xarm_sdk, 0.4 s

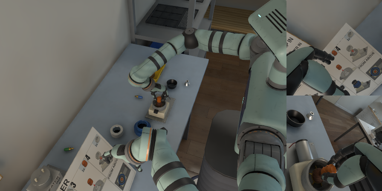R 433 -143 99, 0 0 -100, -85 -53 0, 14, tips 16 25 105, 20 53 105, 4 51 104. L 382 326 308, 0 0 -100, -100 0 0, 81, tips 13 10 103, 18 -89 104, 3 -90 105. Base. Camera 168 637 990, 28 -63 -73, -93 -37 -4
right.set_servo_cartesian([433.2, -142.6, 98.9, 179.9, 0.1, -57.8])
right.set_gripper_position(152)
right.move_thumb(16.2, 24.8, 104.5)
right.move_index(19.6, 53.1, 105.1)
right.move_middle(3.5, 50.5, 104.3)
left.set_servo_cartesian([382.5, 326.0, 308.3, -179.9, 0.0, -89.9])
left.set_gripper_position(850)
left.move_thumb(12.7, 10.3, 103.3)
left.move_index(17.8, -89.0, 104.3)
left.move_middle(3.5, -89.5, 105.3)
base.move(0.0, 0.0, 0.0)

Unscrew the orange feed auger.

right.set_servo_cartesian([432.7, -142.7, 99.3, 180.2, -0.2, -83.1])
right.set_gripper_position(281)
right.move_thumb(14.6, 17.1, 103.6)
right.move_index(19.6, 61.0, 105.1)
right.move_middle(3.2, 58.9, 104.3)
left.set_servo_cartesian([382.2, 326.5, 308.2, -180.0, -0.1, -89.9])
base.move(0.1, 0.2, 0.0)
